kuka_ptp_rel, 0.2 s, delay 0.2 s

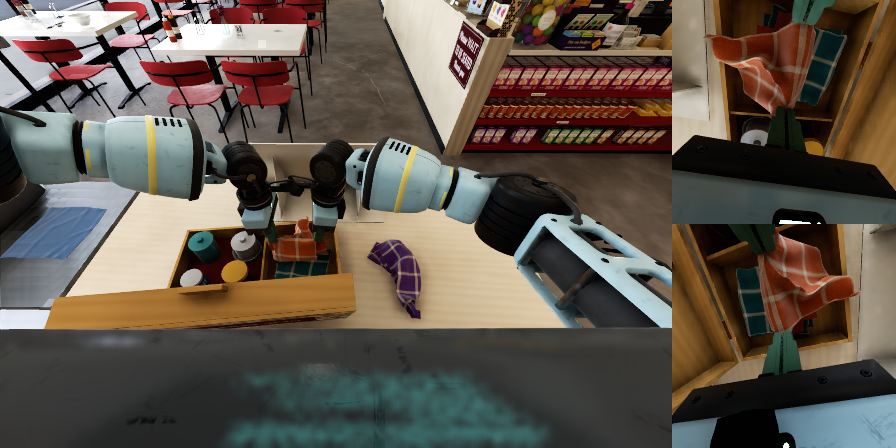R joints 84 8 -85 76 83 -80 -27, 461 43 131, -9 18 -98, 99 6 -8, 2. L joints 109 30 -122 95 -78 61 149, 457 155 130, -7 -6 -100, -100 1 7, 2. Torso joints 505. Base. Head 0 52. Camera 106 0 623, 62 0 -78, 0 -100 0

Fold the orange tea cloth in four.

R: PTP_REL {A1 -1.37, A2 0.12, A3 -0.26, A4 0.15, A5 0.20, A6 0.16, A7 0.07}
R: GRIP(1.4)
L: PTP_REL {A1 -1.31, A2 -0.11, A3 -0.41, A4 0.35, A5 -0.21, A6 -0.49, A7 0.33}
L: GRIP(0.0)
